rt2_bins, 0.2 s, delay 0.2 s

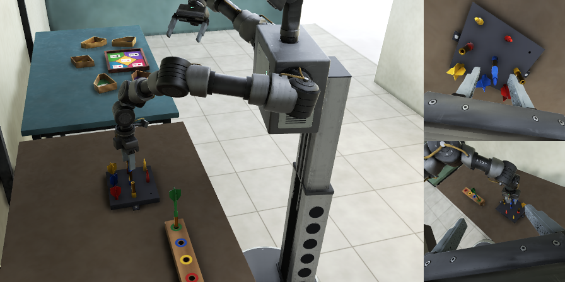R 405 -133 534, 38 69 -61, 87 -49 -1, 110. L 622 69 125, 0 0 -100, -45 89 0, 53. Base. Camera 452 1421 1077, -8 -84 -54, -100 9 2

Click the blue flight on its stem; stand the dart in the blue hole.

0 128 128 128 128 128 128 0 128 128 140 128 128 204 132 128 128 128
